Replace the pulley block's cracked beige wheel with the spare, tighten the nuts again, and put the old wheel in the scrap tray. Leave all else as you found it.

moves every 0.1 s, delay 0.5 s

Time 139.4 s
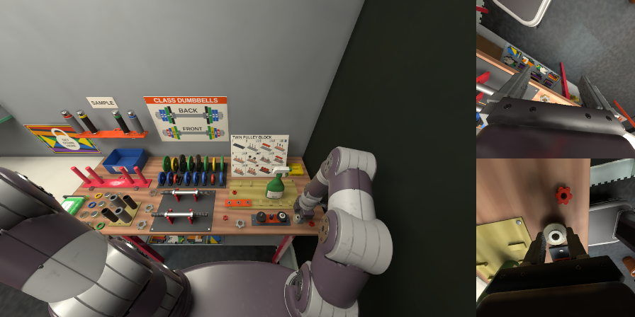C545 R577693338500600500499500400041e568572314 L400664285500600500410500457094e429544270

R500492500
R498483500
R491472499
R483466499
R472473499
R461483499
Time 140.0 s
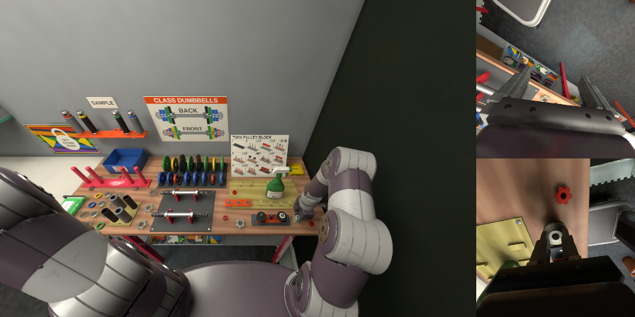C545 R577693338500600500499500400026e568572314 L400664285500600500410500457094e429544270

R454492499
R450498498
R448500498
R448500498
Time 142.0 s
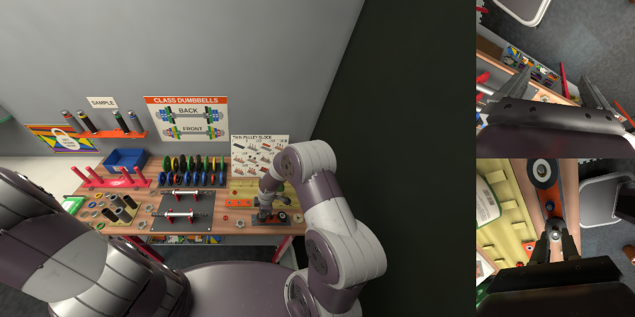C545 R530680338500600500499500400026e537561307 L400664285501600500410500457094e429544270

R501504499
R501502499
hold
hold
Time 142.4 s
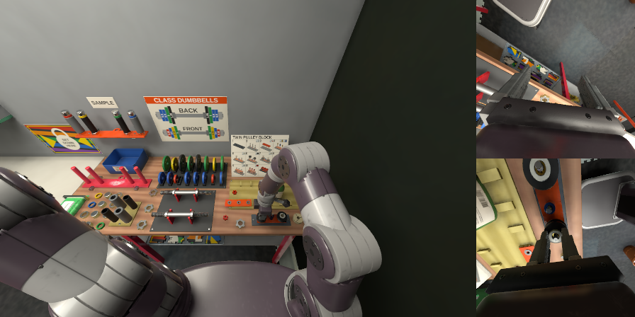C545 R530685338500600500499500400026e536564309 L400664285501600500410500457094e429544270

R501501499500500500513
R501499499
R501492499
R500484500500500500520
R495481504
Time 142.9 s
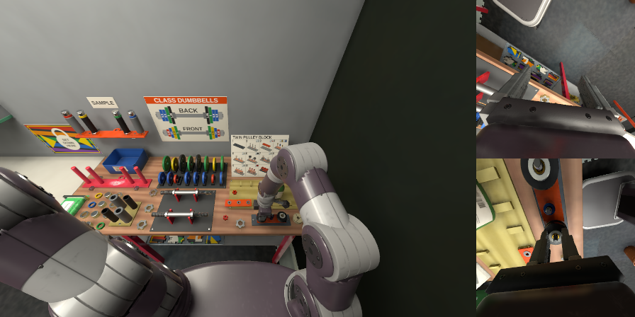C545 R530686338500600500499500400026e536566311 L400664285501600500410500457094e429544270

R488482509
R477490518
R467499526
R463508530
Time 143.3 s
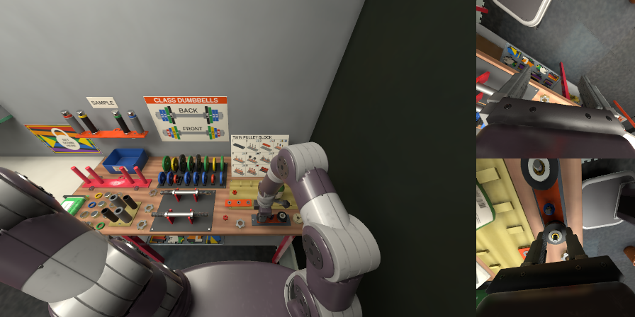C545 R530685337500600500499500400039e536565309 L400664285501600500410500457094e429544270

R462515530
R465520527
R470522523
R480517516
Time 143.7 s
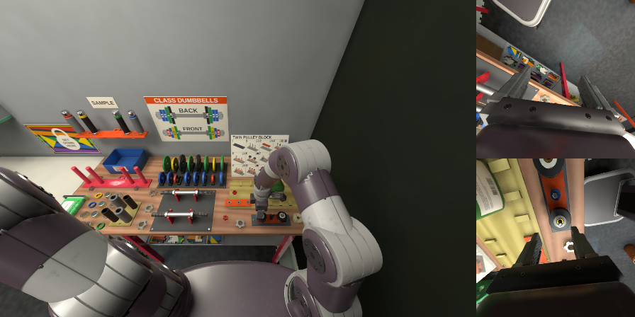C545 R524678342500600500499500400059e534562308 L400664285500600500410500457094e429544270

R488511510
R495505504
hold
hold
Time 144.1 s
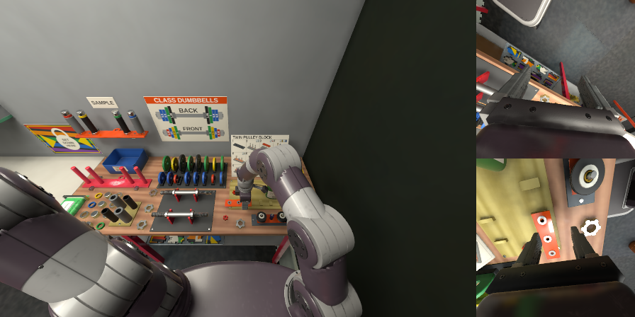C545 R508684355501600499499499400059e524573316 L400664285500600500410500457094e429544270

hold
hold
R501505500500499500496
R501511499
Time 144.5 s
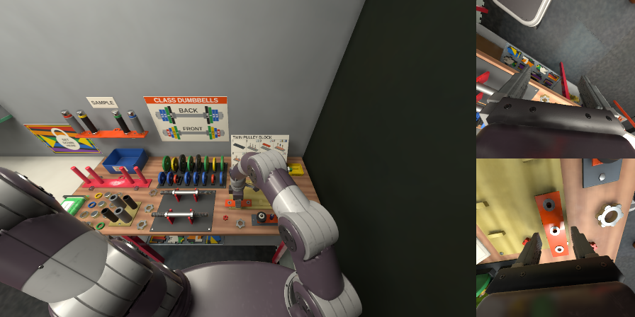C545 R502690360501600500499500400059e520580319 L400664285500600500410500457094e429544270

R501513499
R501512499
R501506499
hold
R501499499
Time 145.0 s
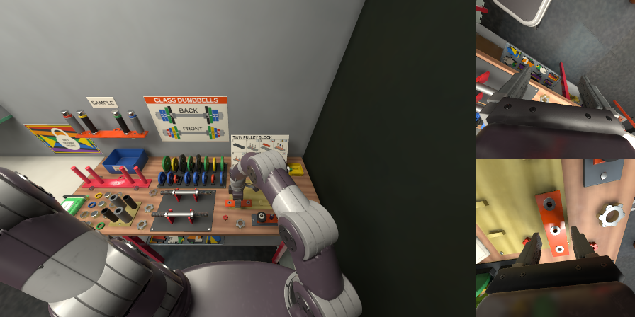C545 R502691361500600500500500400054e520581320 L400664285501600500410501457094e429544270

R501499499500500501460
R501499499500500501460
R501499499500500500460
R500499499500500500490
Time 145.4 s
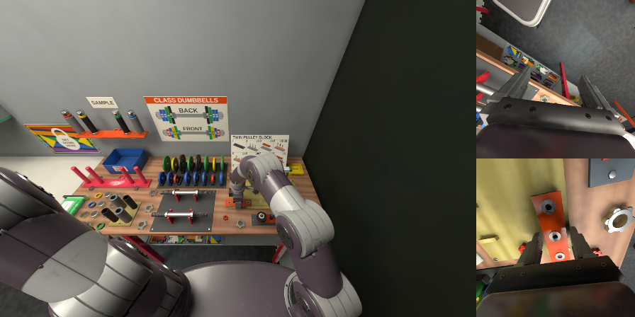C545 R502696360500600500500500400055e519585321 L400664285501600500410500457094e429544270

R500499499500500500490
R501499499500500500490
hold
hold
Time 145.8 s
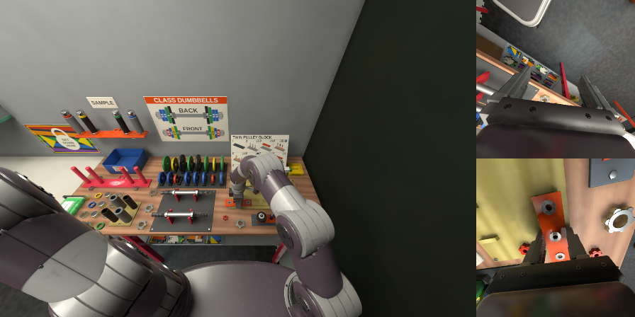C545 R502696360500600500500500400042e519584321 L400664285501600500410500457094e429544270

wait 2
R500495499
R501489499
R504479498
R509472495
R517471490
R525475486
R534479482
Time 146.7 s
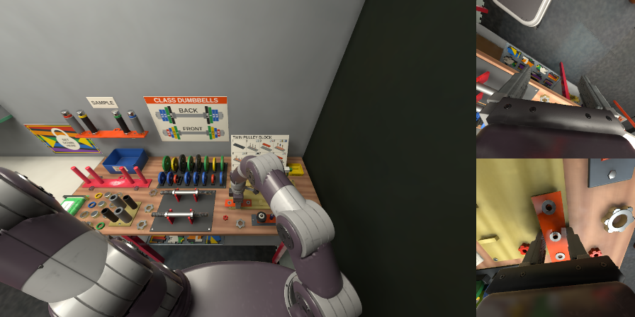C545 R502695360500600500500500400042e519584321 L400664285501600500410500457094e429544270

R541483478
R545488475
R546493474
R545497475
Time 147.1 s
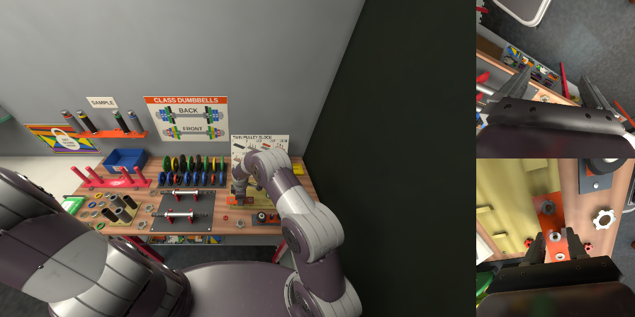C545 R506685358500600500500500400042e523575317 L400664285501600500410501457094e429544270

R540498478500500499500
R531499482
R523499487
R515501492
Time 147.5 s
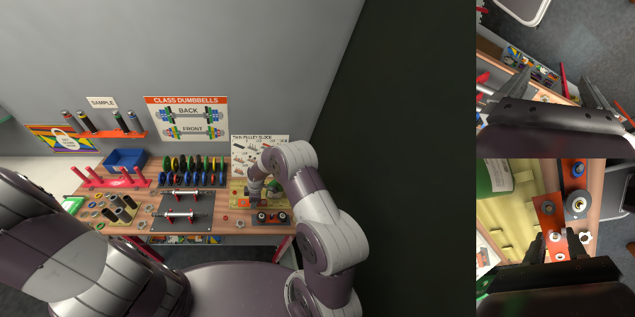C545 R522678349499600500500500400042e533565311 L400664285501600500410501457094e429544270

R508503495
R503503498
R501500499
hold
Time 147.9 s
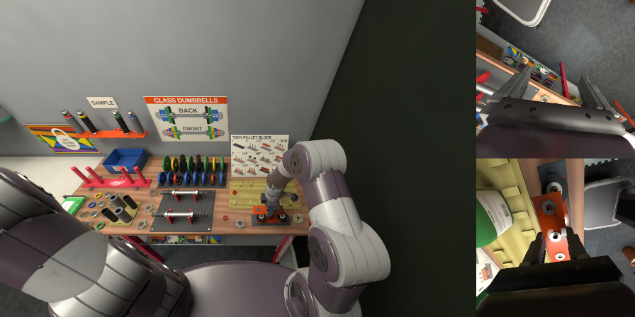C545 R539678340499600500500500400042e542560307 L400664285501600500410500457094e429544270

hold
R499501500
R498504500
R498505500
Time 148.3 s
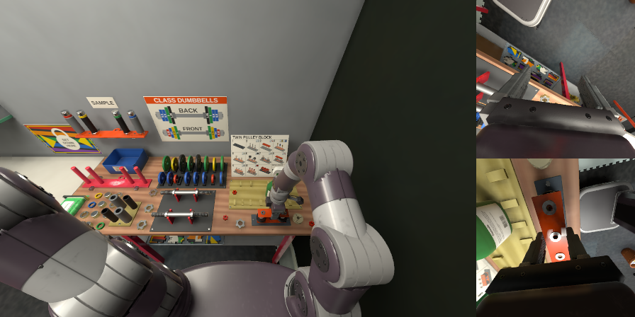C545 R543680338500600500500500400042e545561307 L400664285501600500410500457094e429544270

R499506499
R500507499
R500510498
R501513498
